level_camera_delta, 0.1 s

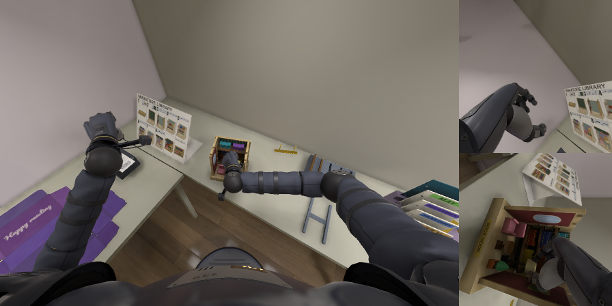R 40 610 419, 54 64 55, -70 -3 72, 9, tips 15 28 124, 16 61 126, 6 44 66, -10 41 59, -22 40 53. L -397 372 405, -35 70 62, 35 71 -61, 28, tips 14 -18 124, 15 -76 126, 6 -44 74, -10 -40 66, -21 -39 60. Base. Head 0 52. Camera 722, 0 79 61, 100 0 0

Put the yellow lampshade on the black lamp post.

R500503500500500500491t501506499i501494498m500500500r500500501l500500500 L500500500500500500499t500500500i500500500m500500500r500500500l500500500 B500500500
